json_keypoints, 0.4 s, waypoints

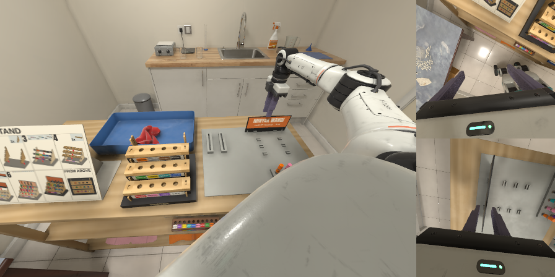R 438 -669 143, 0 0 -100, -84 55 0, 34. L 380 330 324, 0 0 -100, 0 -100 0, 128. Base. Head -37 45. Camera 135 -49 562, 56 -43 -71, -60 -80 0
{"right": {"points": [437.9, -668.8, 263.1, 460.7, -684.0, 143.1, 415.5, -654.3, 143.0]}, "left": {"points": [380.2, 330.1, 444.1, 380.3, 256.0, 324.1, 380.1, 404.0, 324.0]}, "base": [0.0, 0.0, 0.000], "head": [-0.647, 0.786]}

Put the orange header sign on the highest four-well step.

{"right": {"points": [437.0, -669.6, 218.4, 460.1, -684.4, 98.5, 414.8, -654.7, 98.3]}, "left": {"points": [380.1, 330.2, 444.1, 380.2, 256.1, 324.1, 380.0, 404.1, 324.0]}, "base": [-0.2, 0.0, 0.000]}
